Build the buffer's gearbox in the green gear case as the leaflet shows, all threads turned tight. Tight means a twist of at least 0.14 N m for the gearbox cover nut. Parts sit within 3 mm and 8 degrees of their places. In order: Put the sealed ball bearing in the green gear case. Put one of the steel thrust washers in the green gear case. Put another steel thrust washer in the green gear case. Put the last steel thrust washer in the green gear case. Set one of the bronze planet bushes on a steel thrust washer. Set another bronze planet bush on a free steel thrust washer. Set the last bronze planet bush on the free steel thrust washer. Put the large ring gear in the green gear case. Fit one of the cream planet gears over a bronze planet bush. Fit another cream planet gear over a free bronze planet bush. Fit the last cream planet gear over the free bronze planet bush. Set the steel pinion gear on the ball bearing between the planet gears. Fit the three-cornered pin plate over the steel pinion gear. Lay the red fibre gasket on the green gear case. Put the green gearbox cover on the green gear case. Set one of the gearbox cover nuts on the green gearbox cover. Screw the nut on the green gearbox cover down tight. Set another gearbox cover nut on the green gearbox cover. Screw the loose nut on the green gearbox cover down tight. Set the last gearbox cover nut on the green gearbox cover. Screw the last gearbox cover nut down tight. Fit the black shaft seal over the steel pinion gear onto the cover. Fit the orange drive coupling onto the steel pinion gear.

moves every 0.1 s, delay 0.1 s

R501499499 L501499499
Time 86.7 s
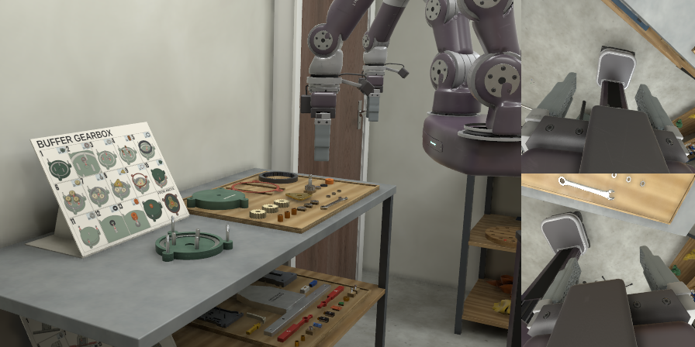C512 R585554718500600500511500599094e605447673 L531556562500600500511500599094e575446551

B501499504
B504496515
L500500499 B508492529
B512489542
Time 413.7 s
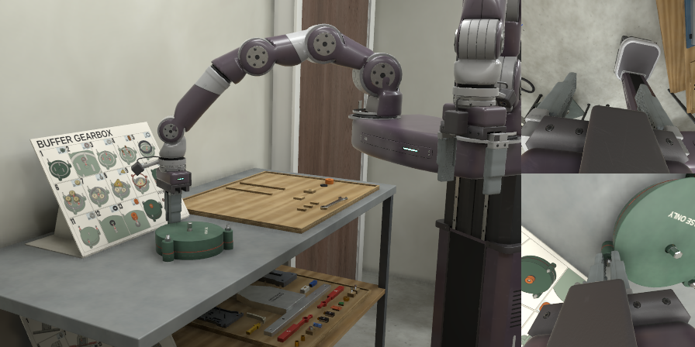C512 R444610625500600500551500414012e496506629 L584556495500600500458500591094e601441530

R500499499500503500500
R500499499499502501500
R500499499499502501500
R500499499500502500500
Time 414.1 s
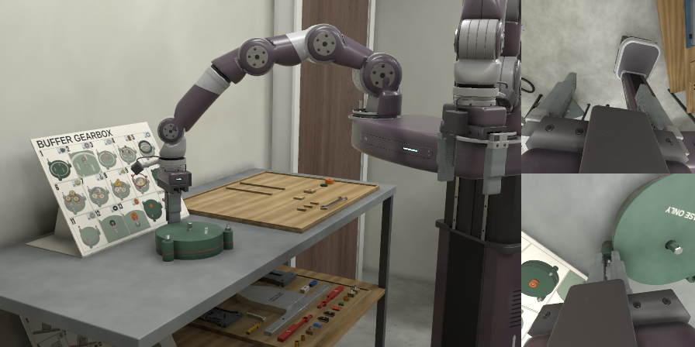C512 R444610625500600500546500411012e496506629 L584556495500600500458500591094e601441530

R500499499500502500500
hold
R500499499500501501500
R500499499500502501500
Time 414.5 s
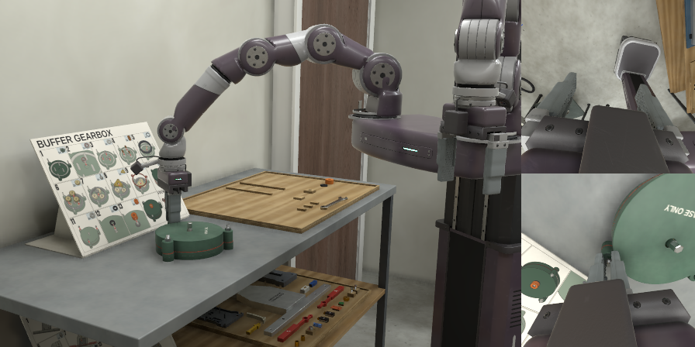C512 R444610625500600500544500410012e496506629 L584556495500600500458500591094e601441530

hold
R500499499499501500500
hold
R501499500500500500500
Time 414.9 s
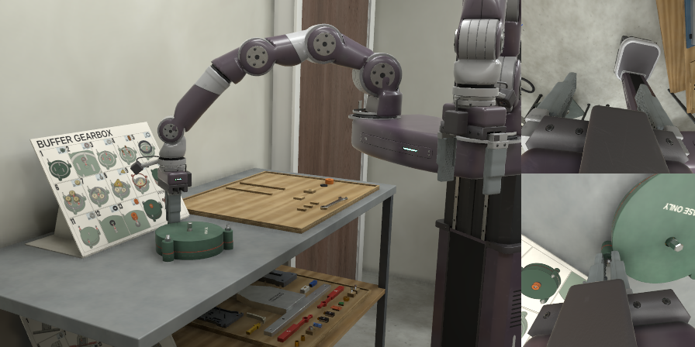C512 R444610625500600500542500409012e496506629 L584556495500600500458500591094e601441530

hold
hold
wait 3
R501499500500504500500
R501499500500507500500
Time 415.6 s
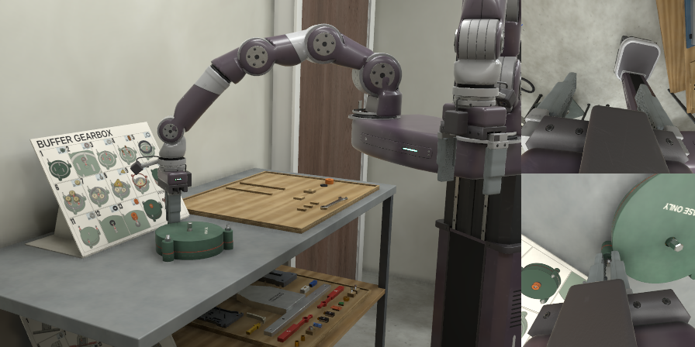C512 R444610625500600500542500409012e496506629 L584556495500600500458500591094e601441530

R501499500500508500500
R501499500500508500500
hold
hold
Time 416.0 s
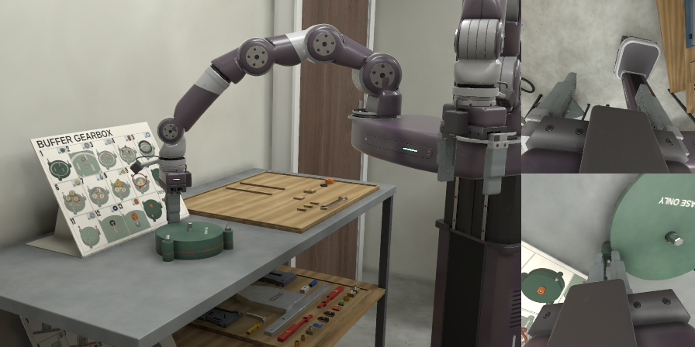C512 R444610625500600500533500406012e496506629 L584556495500600500458500591094e601441530

hold
R501499500500501500510
R501499500500501500509
hold
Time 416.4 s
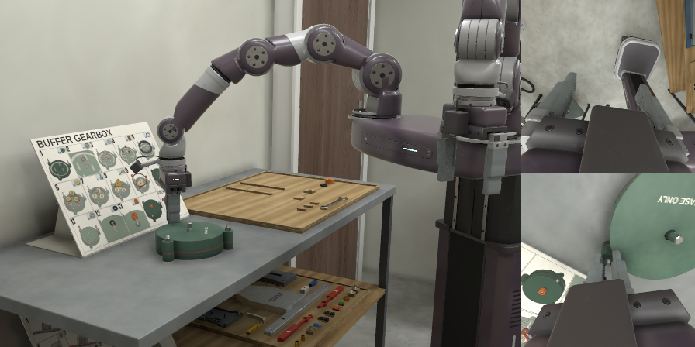C512 R444610625500600500531500405022e496506629 L584556495500600500458500591094e601441530

hold
R501499500500490500500
R501499500500471500500
R501499500500459501500
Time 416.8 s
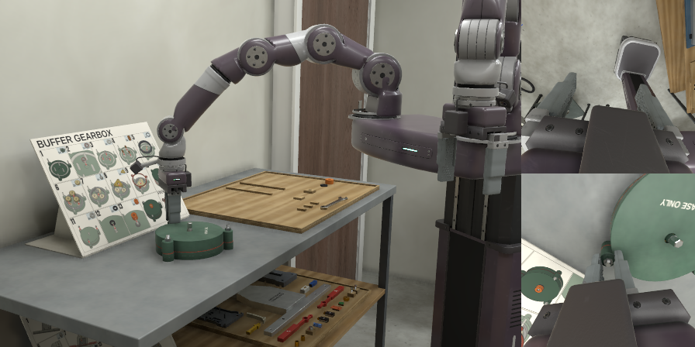C512 R444610625500600500550500413021e496506629 L584556495500600500458500591094e601441530

R501499500499455501500
R501499501500454500500
R501499501500455500500
R501499500500465500500
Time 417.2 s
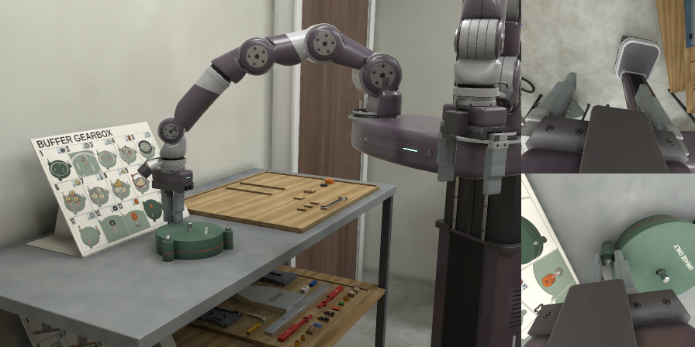C512 R444610625499600500591501457021e496506629 L584556495500600500458500591094e601441530

R501499500500484500500
hold
hold
R501499500500500500486
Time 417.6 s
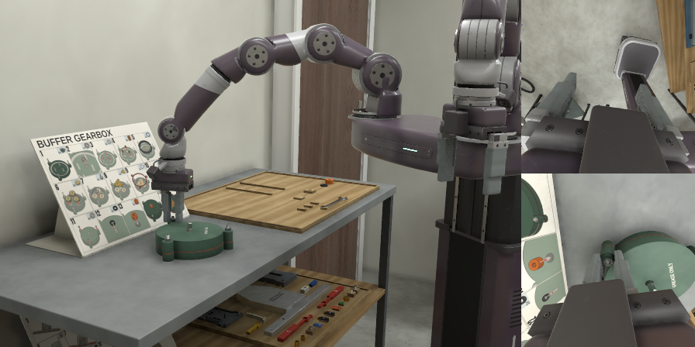C512 R444610625500600500598500479021e496506629 L584556495500600500458500591094e601441530

hold
hold
hold
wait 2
R501499500500503500500
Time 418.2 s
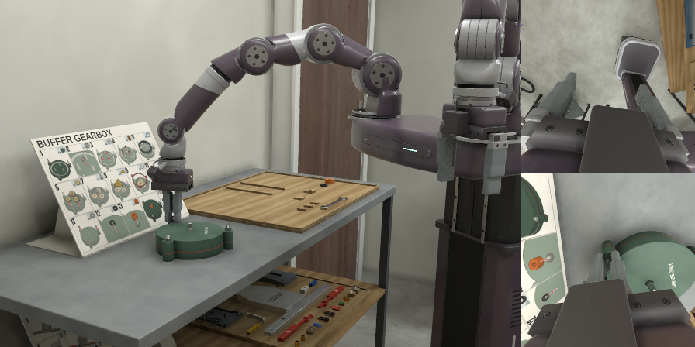C512 R444610625500600500598500480012e496506629 L584556495500600500458500591094e601441530

R501499500500505500500
R501499500500505500500
R501499500500505500500
hold
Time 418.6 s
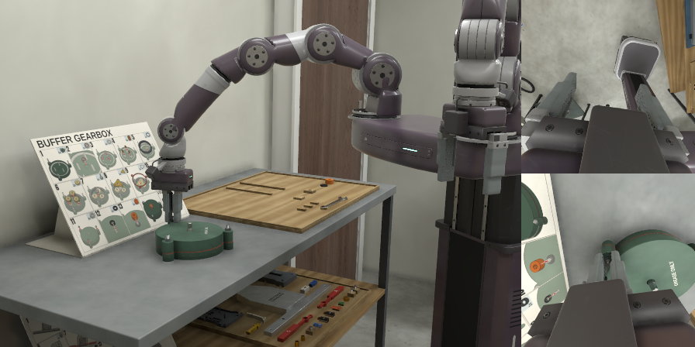C512 R444610625500600500597500476012e496506629 L584556495500600500458500591094e601441530

R501499500500502500500
hold
hold
R501499500500501500510
R501499500500501500509
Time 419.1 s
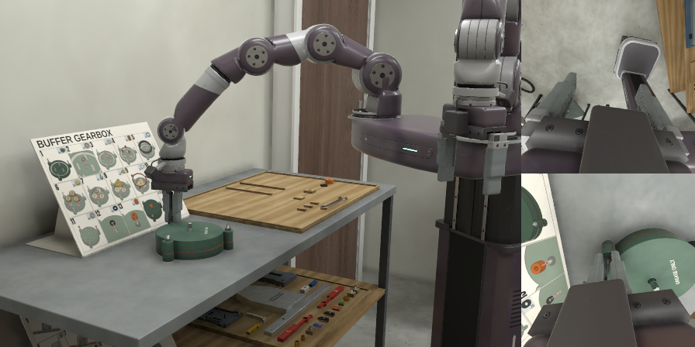C512 R444610625500600500596500474012e496506629 L584556495500600500458500591094e601441530

hold
hold
R501492501
R501481501
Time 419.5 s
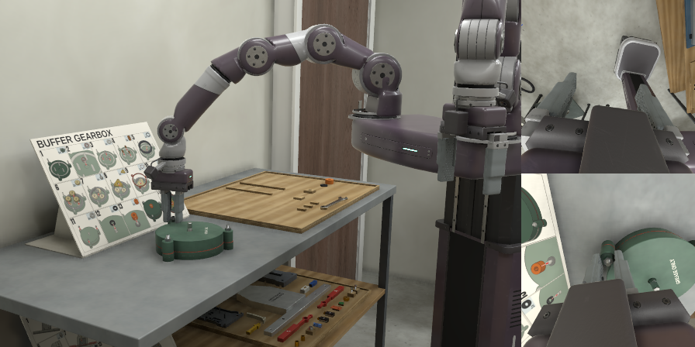C512 R444610625500600500596500473021e496506629 L584556495500600500458500591094e601441530

R506474506500499500500
R515475517500497500500
R523481529500496500500
R530491537500496499500
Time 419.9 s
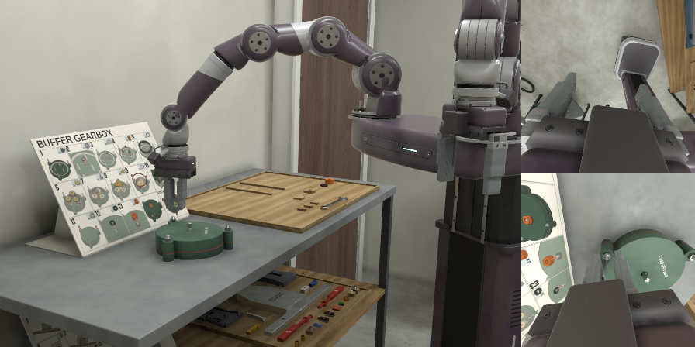C512 R448599630499600500597501476021e500493634 L584556495500600500458500591094e601441530

R533498541500496499516
R533502542500495500500
R533503542500495500500
R533502541500496499500
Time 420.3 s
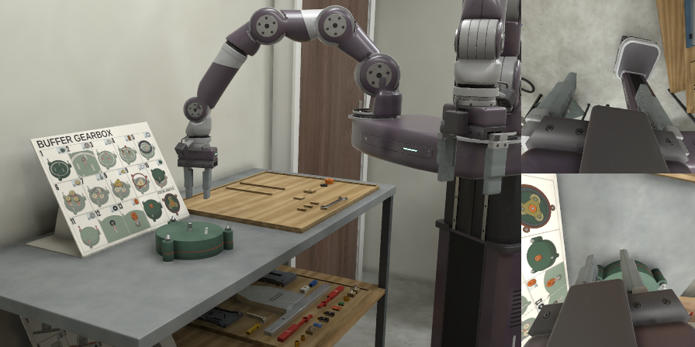C512 R462599648499600500598501482037e506486645 L584556495500600500458500591094e601441530

R534502541500496499500
R534503542500495499500
R534503543501495500500
R533502542501495500500
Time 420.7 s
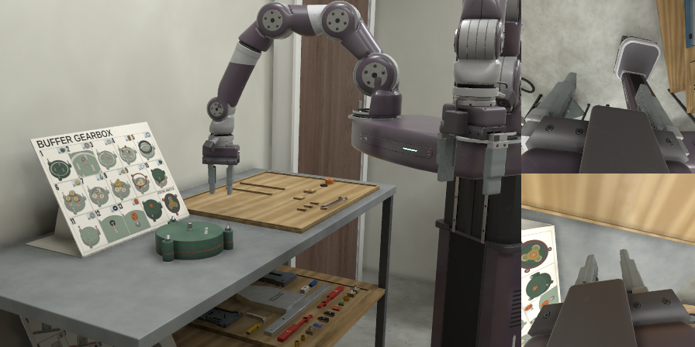C512 R476600667499600499599501489037e512483657 L584556495500600500458500591094e601441530

R534502541501495499500
R533503542500496499500
R533503542500496500500
R534503542501495500500
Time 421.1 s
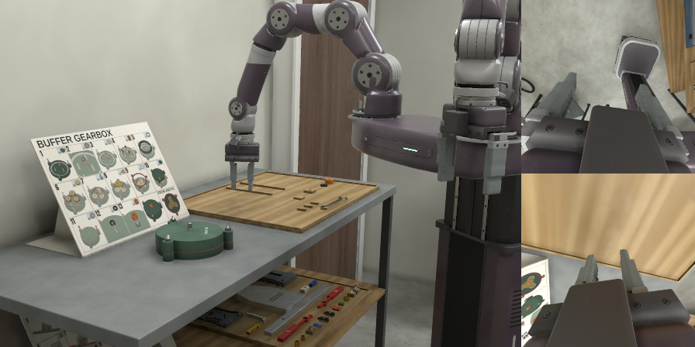C512 R488601683499600499600501495037e518483667 L584556495500600500458500591094e601441530

R534503541501495499500
R534503541501496499500
R533502542501496500500
R533502541501495500500
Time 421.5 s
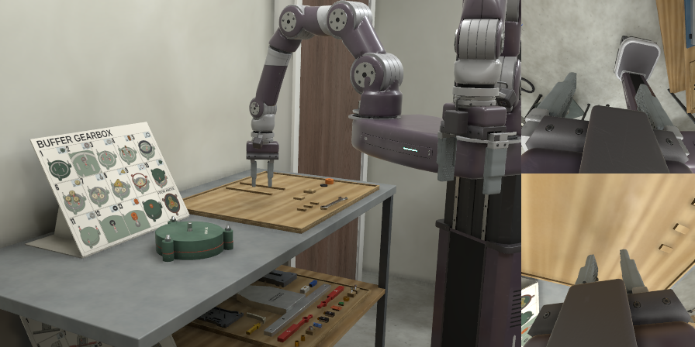C512 R505603703499600499600501503037e529484682 L584556495500600500458500591094e601441530

R533503542500495499500
R533503542500496499500
R533503542501496500500
R533503542501495500500
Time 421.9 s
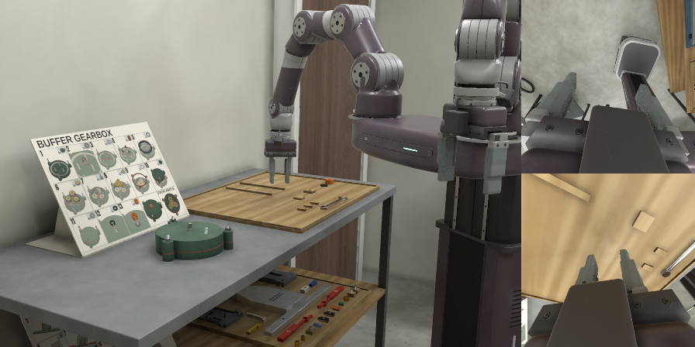C512 R519604722499600499599501510037e539488693 L584556495500600500458500591094e601441530

R533502541501495499500
R534502542501496499500
R533504541501496500500
R533505541501495500500
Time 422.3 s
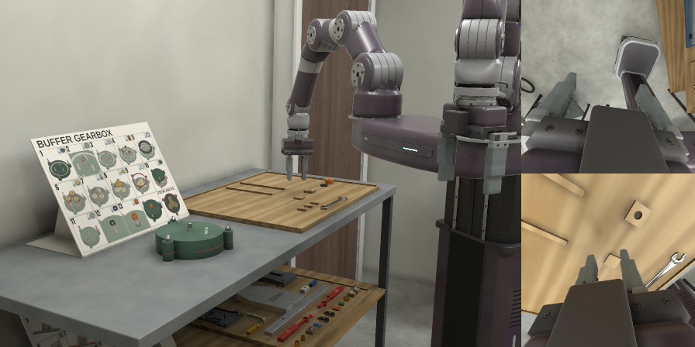C512 R533606740499600499599501517037e549495702 L584556495500600500458500591094e601441530

R529505536501495499500
R523506529501495499500
R515506518
R506502506501499500500
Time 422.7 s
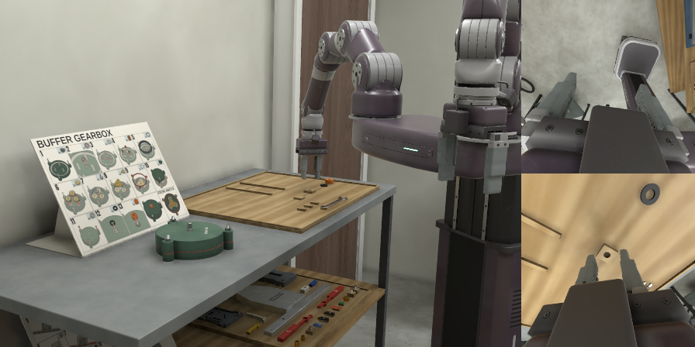C512 R544608754500600499597501524037e555501707 L584556496500600500458500591094e601441530

R502499501
R500499499
hold
hold
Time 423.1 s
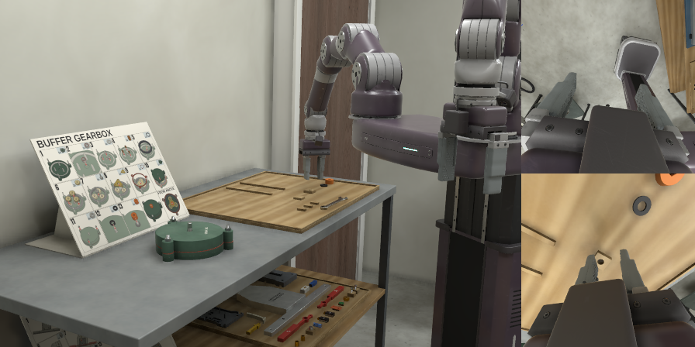C512 R545609756499600500597501524037e556503707 L584556495500600500458500591094e601441530

hold
R499499499
hold
hold
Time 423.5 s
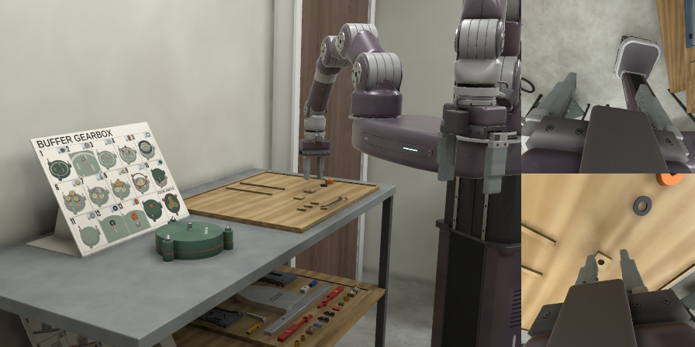C512 R545609756500600500597500524037e556503707 L584556496500600500458500591094e601441530

hold
B496498500
B486491500
R501500500 B474482500
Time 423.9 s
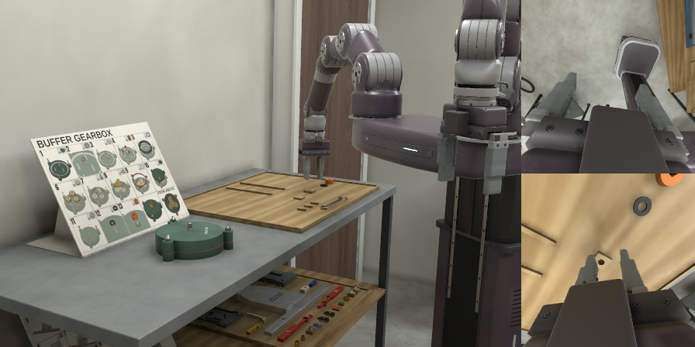C512 R546608757500600500597500524037e558503710 L585557497501600501458500591094e603441533

B466477500
B465478499
B473483499
B486491500
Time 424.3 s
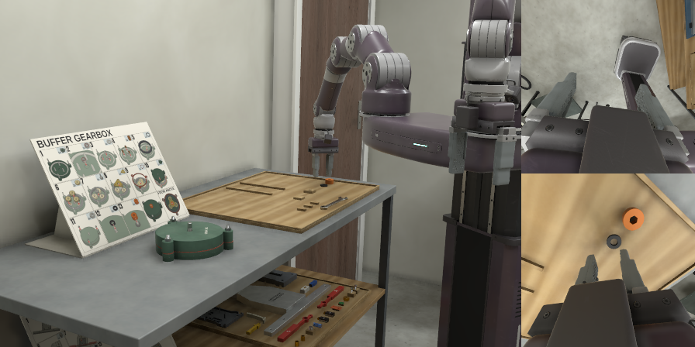C512 R557610774499600499597501524037e567503724 L595555514500600500458500591094e612441547

hold
hold
hold
hold
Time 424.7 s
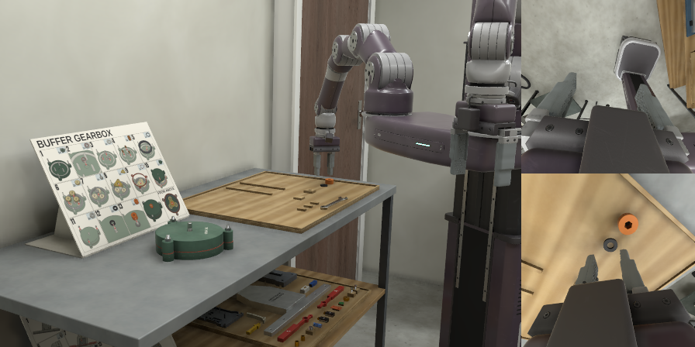C512 R555608772500600500597500524037e567502724 L594557511501600501458499591094e612442546

hold
hold
hold
hold
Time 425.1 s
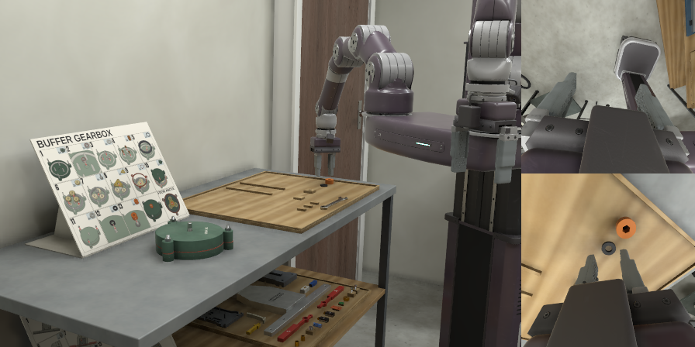C512 R556609774499600500597501524037e567503725 L595556513500600500458500591094e612441548

hold
R500511500
R501522502
R501519502
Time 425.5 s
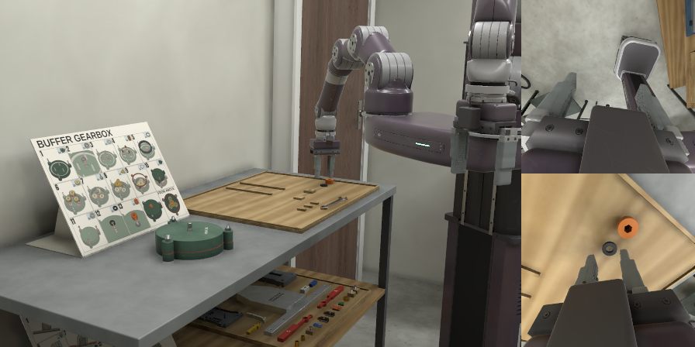C512 R556614773500600500597500524037e567508726 L595556513500600500458500591094e612441547

R500510501
R500506499
R500505498
hold
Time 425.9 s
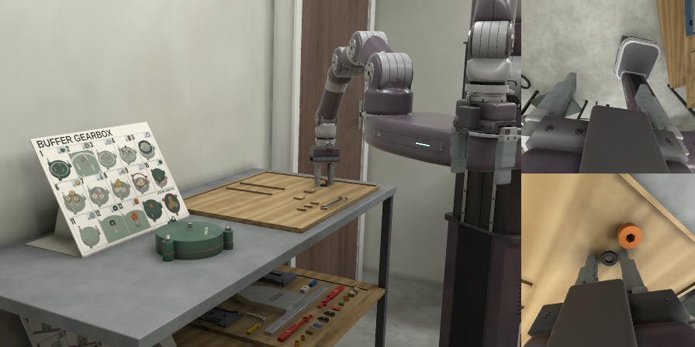C512 R556618774500600500597500524037e567511726 L595556513500600500458500591094e612441547

R500500499
R500500499500500500463
hold
hold
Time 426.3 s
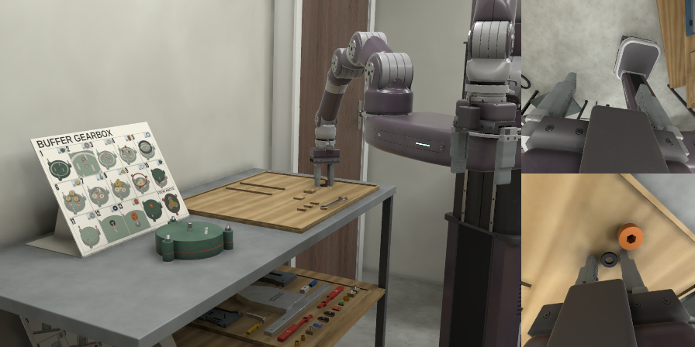C512 R556619774500600500597500524037e567512726 L595556513500600500458500591094e612441547

hold
hold
hold
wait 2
R500498499
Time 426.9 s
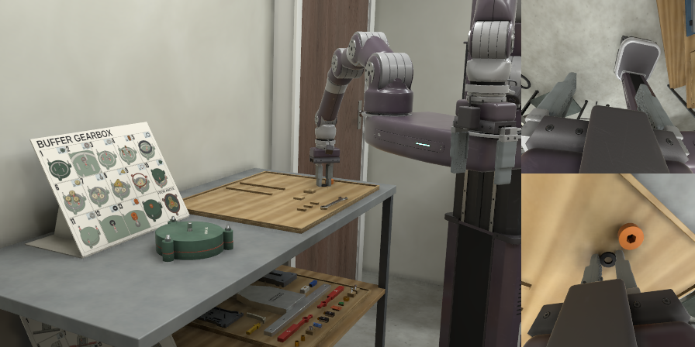C512 R556619774500600500597500524024e567512726 L595556513500600500458500591094e612441547

R500494499
R500489499
R500483499
R500480499
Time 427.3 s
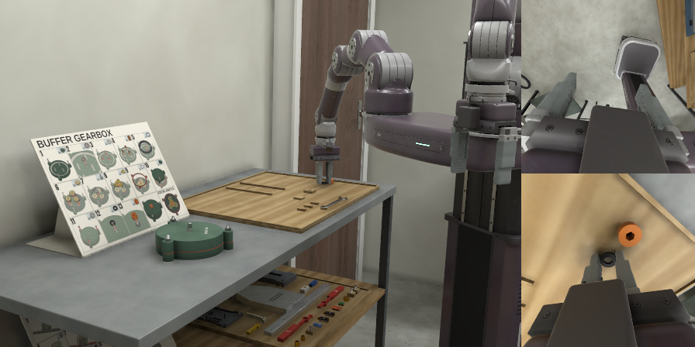C512 R556615774500600500597500524024e567508726 L595556513500600500458500591094e612441547

R500486499
R500494499
hold
hold
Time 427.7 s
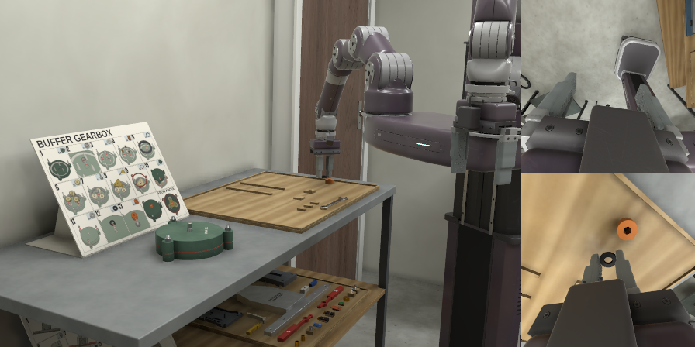C512 R556611774500600500597500524024e567505725 L595556513500600500458500591094e612441547

R493498487500497500500
R485496473500495500500
R478494461500495500500
R474494455500495500500
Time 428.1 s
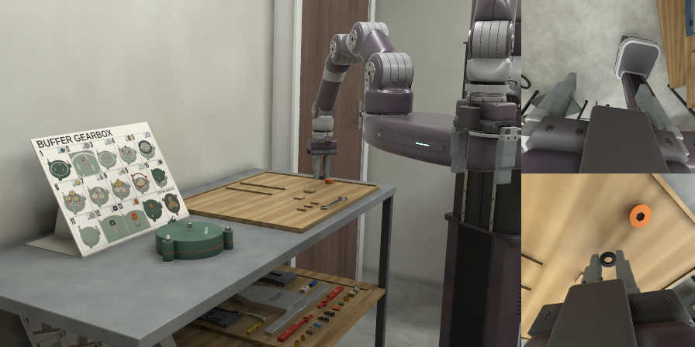C512 R550610764500600500595500530024e563499721 L595556513500600500458500591094e612441547

R472494452500495500500
R472495451499495500500
R473495452499494500500
R473494453499494500500
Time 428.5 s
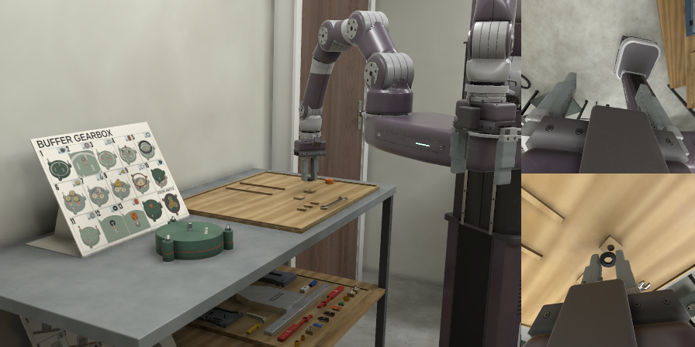C512 R538608743500600501593499538024e553490712 L595556513500600500458500591094e612441548

R473494453499495501500
R472494452499495501500
R472494452499495500500
R472494452499495500500
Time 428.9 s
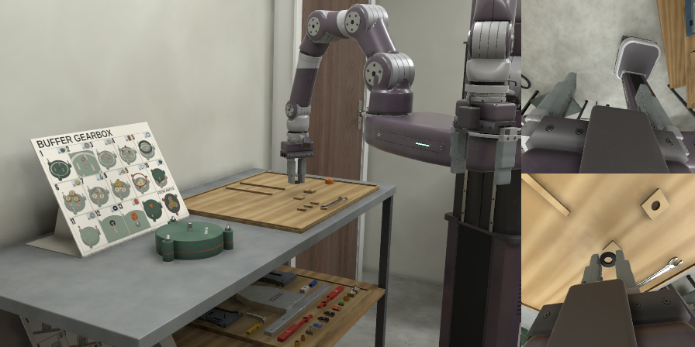C512 R527606725500600500590500544024e546486704 L595556513500600500458500591094e612441548

R472495452499494501500
R472495453499494501500
R473494453500495500500
R473494452499495500500
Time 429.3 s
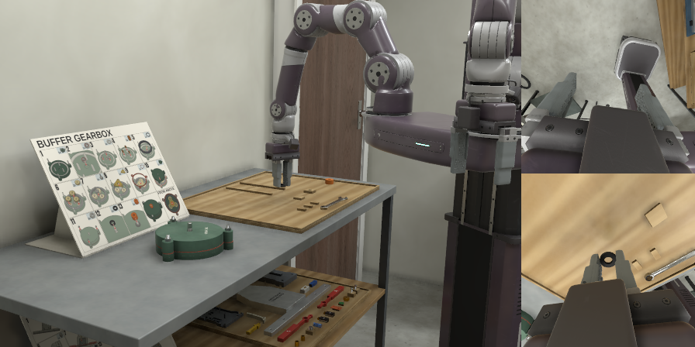C512 R514603701500600501586499552024e534481687 L595556513500600500458500591094e612441548

R472495452499495501500
R471495452499495501500
R472494453499494500500
R472494453499494500500
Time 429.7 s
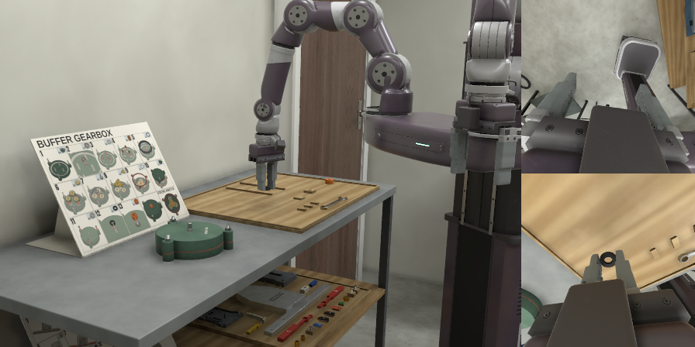C512 R503602683500600501582500558024e528480675 L595556512500600500458500591094e612441548

R472494453499495501500
R472494453499495501500
R473495453499495500500
R472495453499495500500
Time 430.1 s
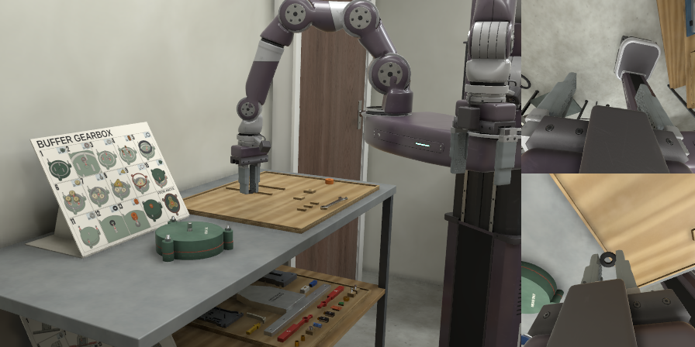C512 R491599662500600501577499564024e522480660 L595556512500600500458500591094e612441548

R472495453499494501500
R472494453499494501500
R472494453499495501500
R471494453499495500500
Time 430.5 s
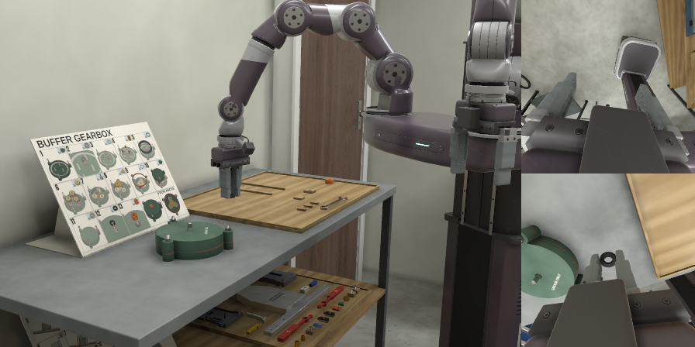C512 R478597641500600500571500570024e519482647 L595556512500600500458500591094e612441548

R472494454499495500500
R472495453499495501500
R472496453499494501500
R473497454500494501500
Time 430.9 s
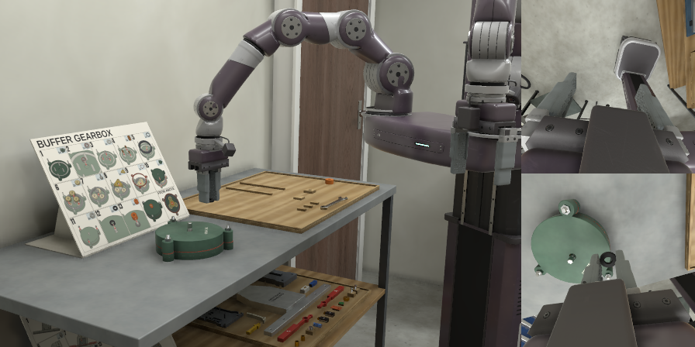C512 R464595618500600500564500577024e514491632 L595556512500600500458500591094e612441548

R478499462500495501500
R483501472499495501500
R491501486
hold
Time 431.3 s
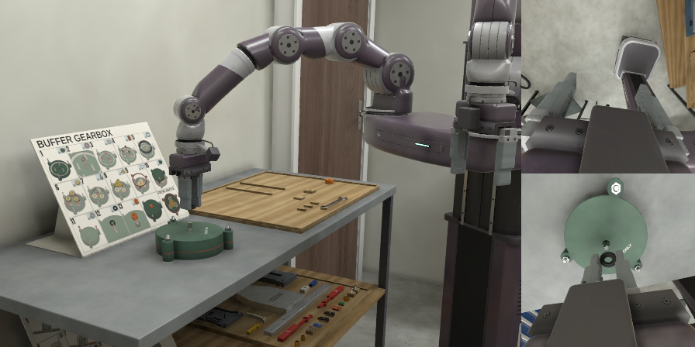C512 R457595605500600500559500581024e512499626 L595556512500600500458500591094e612441548

hold
hold
hold
hold
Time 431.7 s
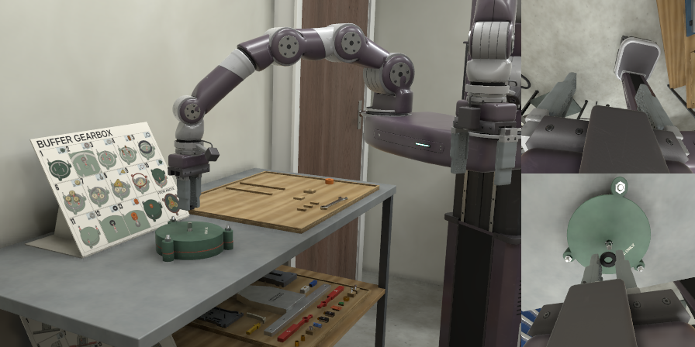C512 R457595605499600500559501581024e512500626 L595556512500600500458500591094e612441548

hold
R501499501
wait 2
R501499501
hold
R501506501
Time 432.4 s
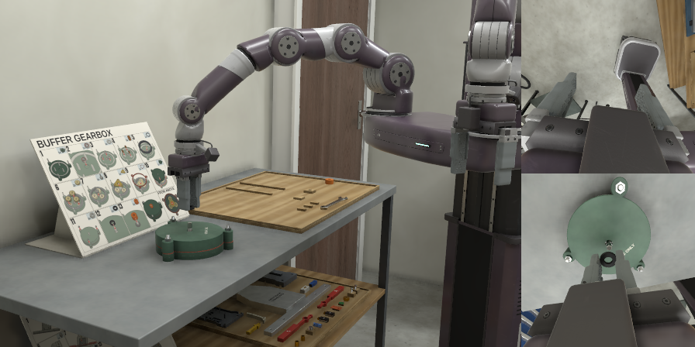C512 R457596605499600500559501581024e512500626 L595556512500600500458500591094e612441548

R502518502
R501522502500500500500
R500515501
R501507501
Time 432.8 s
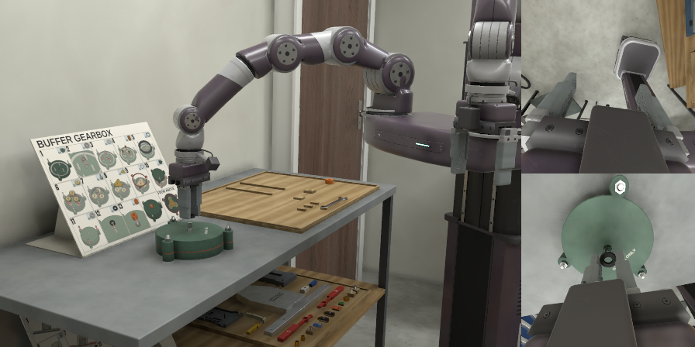C512 R457602606500600500559500581024e511505626 L595556512500600500458500591094e612441548

R501502501
R501501501
R501501500
R501502500
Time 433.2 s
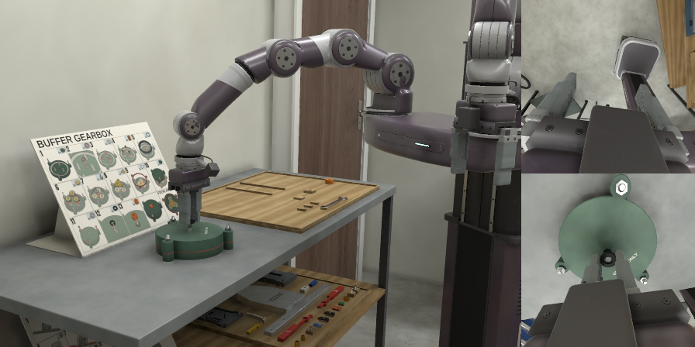C512 R457605606500600500559500581024e510507626 L595556512500600500458500591094e612441548

R501505500
R501506501
hold
hold
